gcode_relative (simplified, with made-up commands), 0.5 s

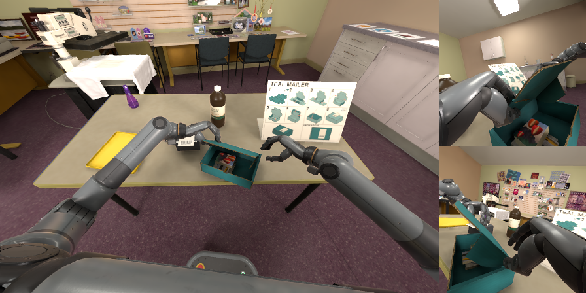R 513 -144 854, 13 64 -75, 81 37 45, 25, tips 17 23 123, 25 66 125, 6 64 123, -14 62 120. L 550 60 861, -10 -71 -69, -61 60 -53, 4, tips 15 -30 122, 24 -51 124, 6 -51 123, -13 -51 119. Base. Head 6 49. Camera 128 7 1309, 66 6 -75, 10 -100 0

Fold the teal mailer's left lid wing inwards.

T1 G91 G1 X10.3 Y-1.2 Z27.7 A-15.6 B4.5 C-10.7 S53.8
T1 M100 (thumb) 0.0 -5.6 0.6
T1 M100 (index) 1.2 8.4 0.1
T1 M100 (middle) 0.0 11.7 0.7
T1 M100 (ring) -1.0 11.7 0.3
T2 G91 G1 X0.0 Y0.0 Z0.0 A0.0 B0.0 C0.0 S0.0
